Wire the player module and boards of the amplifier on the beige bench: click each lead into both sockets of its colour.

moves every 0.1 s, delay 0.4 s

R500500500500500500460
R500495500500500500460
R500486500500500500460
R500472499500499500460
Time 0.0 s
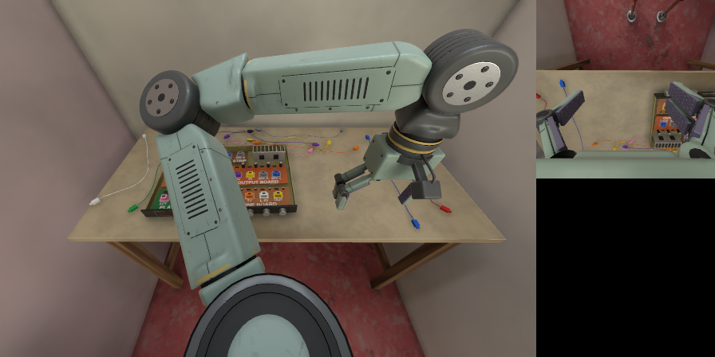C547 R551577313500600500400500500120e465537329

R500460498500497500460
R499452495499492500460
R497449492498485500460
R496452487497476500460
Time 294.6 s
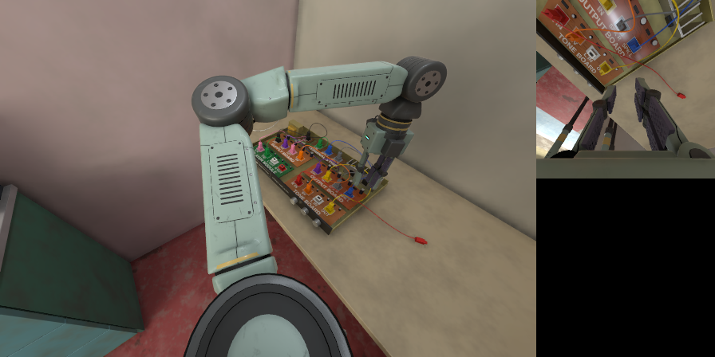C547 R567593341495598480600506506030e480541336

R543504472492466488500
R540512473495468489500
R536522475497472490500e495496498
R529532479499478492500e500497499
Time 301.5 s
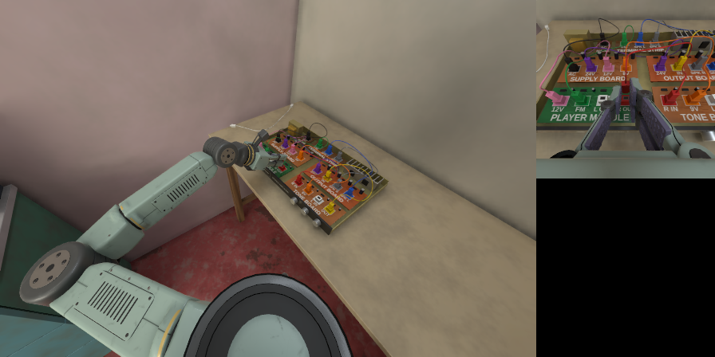C547 R509612383566555551560502420012e414588280

R499510500501501499500
R499509500
R500508500
R500506500
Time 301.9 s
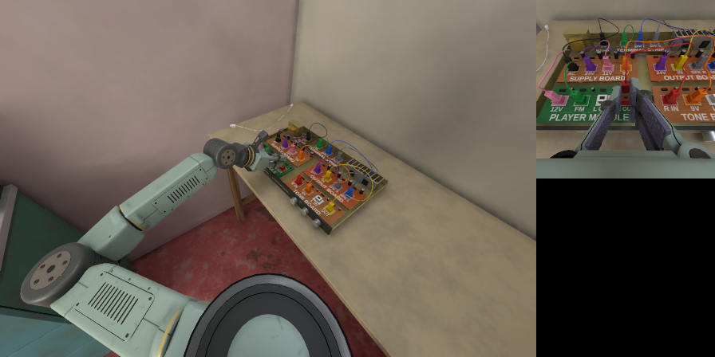C547 R509613383566555552560502420012e414588280

R500506500
R500505501
R501505501500499501500
R501507501
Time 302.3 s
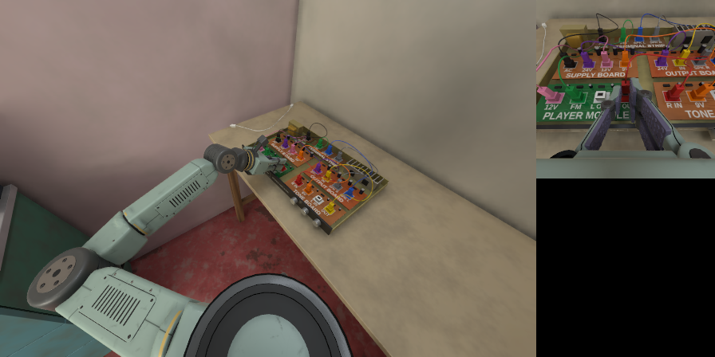C547 R509617383567554551560502420012e415592279

R501509500499500501500
R501511501498501502500
R501513501
R502515501497500503500
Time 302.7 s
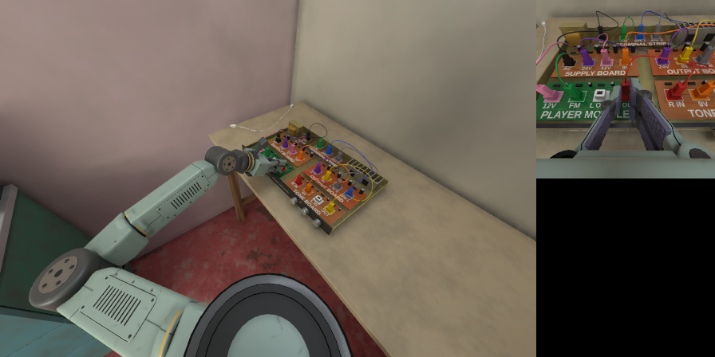C547 R509618384566554552560503420012e415592279

R502516501
R502515501497500503500
R502516501496500503500
R502517501
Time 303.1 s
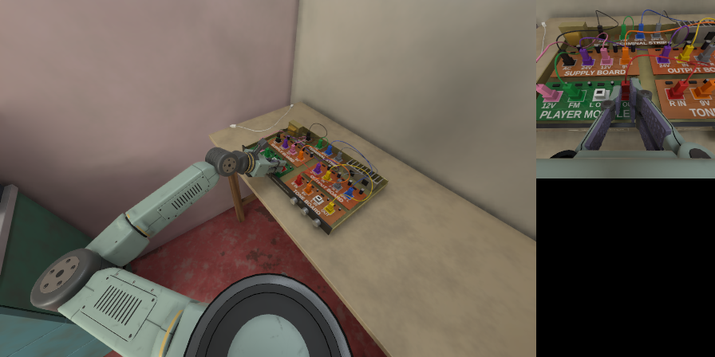C547 R509620384566554552560504420012e415593279

R502515501496500503500
R502514501
R502509501498500502500
R501503500499501500500
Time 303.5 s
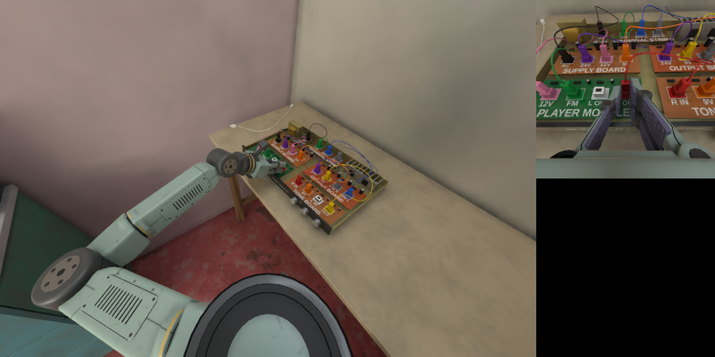C547 R509621384566555552560504420012e415593280

R501502500
hold
hold
R501503500499500501500
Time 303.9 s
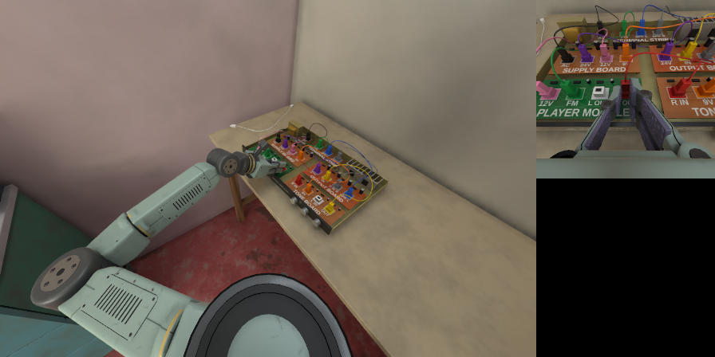C547 R509621384566555552560503420012e415593280

R501506500
R501508500499500502500
R501510500
R501513501497500503500
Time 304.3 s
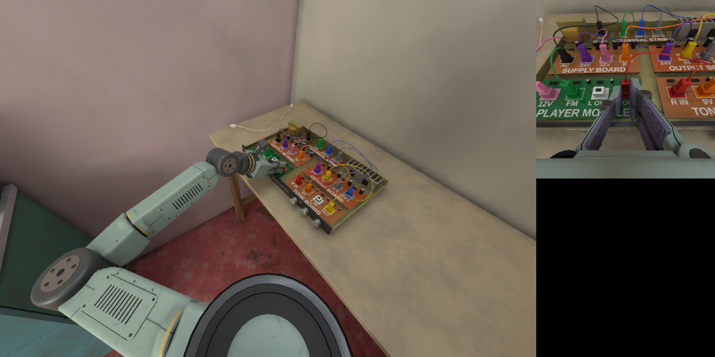C547 R509621384566555551560503420012e415593279

R501514501
R502516501
R502517501497500504500
hold
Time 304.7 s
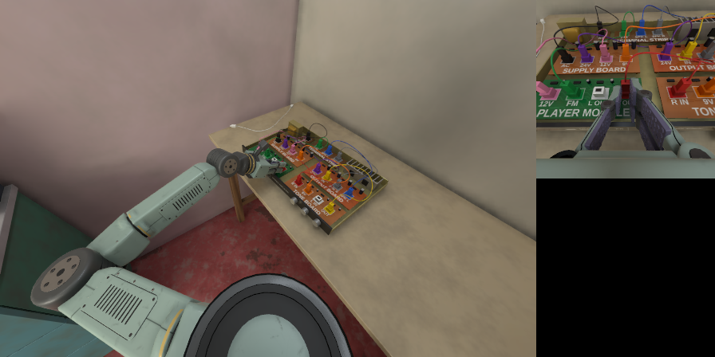C547 R509621384566555552560504420012e415593280

hold
R501510500498501501500
R500504500499501500500
R501502500
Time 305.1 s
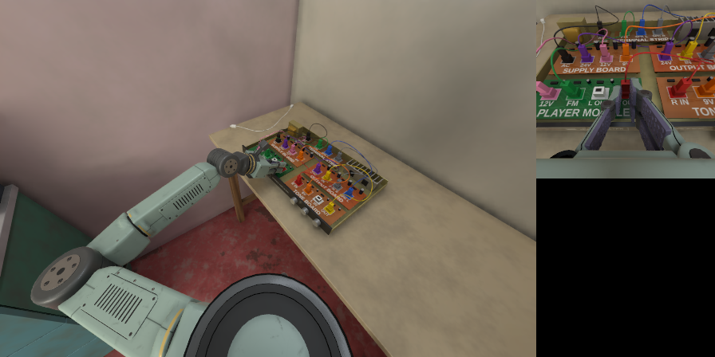C547 R509621384565555552560504420012e415593280

R501502500
hold
hold
R500500500500500500500
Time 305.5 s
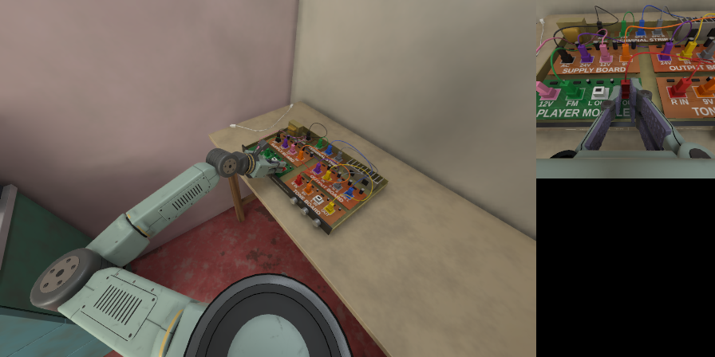C547 R508621384566555552560504420012e415593279

R500499500
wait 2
R500499500500500500518
hold
R500500500
hold
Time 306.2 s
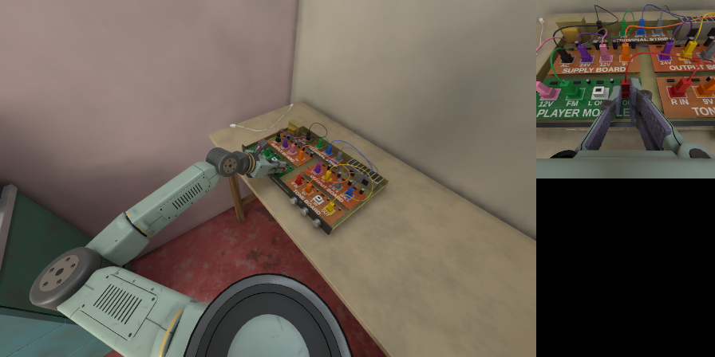C547 R509621384566555552560504420012e415592279

R498498498499500502500
R496494496497500505500
R494487495495500507500
R493481494494500508500
